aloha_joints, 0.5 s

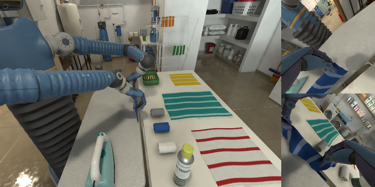R joints 100 0 -110 98 61 -44 62, 580 336 1004, 2 3 -100, 60 80 3, 2, tips 20 32 144, 23 51 142, 6 49 141, -10 46 136. L joints 22 73 -22 119 112 -105 -97, 442 461 1005, 2 1 -100, 75 66 2, 2, tips 20 -33 144, 23 -51 142, 6 -49 141, -10 -47 135. Torso joints 466. Camera 1014 -113 1514, -55 62 -55, 76 65 -3
[0.380, 1.279, -0.383, 2.070, 1.954, -1.829, -1.697, 0.02, 0.020, -0.033, 0.144, 0.023, -0.051, 0.142, 0.006, -0.049, 0.141, -0.010, -0.047, 0.135, 1.739, 0.008, -1.912, 1.713, 1.059, -0.773, 1.088, 0.02, 0.020, 0.032, 0.144, 0.023, 0.051, 0.142, 0.006, 0.049, 0.141, -0.010, 0.046, 0.136, 0.466]

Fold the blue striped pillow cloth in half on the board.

[0.401, 1.279, -0.397, 2.058, 1.954, -1.842, -1.711, 0.00, 0.020, -0.036, 0.144, 0.023, -0.046, 0.140, 0.006, -0.046, 0.140, -0.010, -0.047, 0.135, 1.740, 0.004, -1.909, 1.705, 1.059, -0.774, 1.089, 0.00, 0.020, 0.036, 0.144, 0.022, 0.047, 0.140, 0.006, 0.047, 0.140, -0.010, 0.046, 0.136, 0.465]
